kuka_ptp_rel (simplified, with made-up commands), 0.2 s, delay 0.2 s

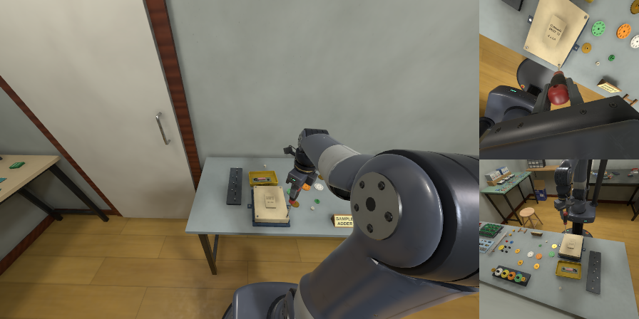R joints 8 11 97 0 72 -53, 410 -49 1031, 1 0 -100, 70 -71 0, 31. Torso joints 469. Base. Camera 26 155 1505, 77 1 -64, 2 -100 0

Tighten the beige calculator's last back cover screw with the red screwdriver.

PTP_REL {A1 -0.03, A2 -0.06, A3 0.23, A4 -0.03, A5 -0.24, A6 -20.57}
GRIP(21.3)
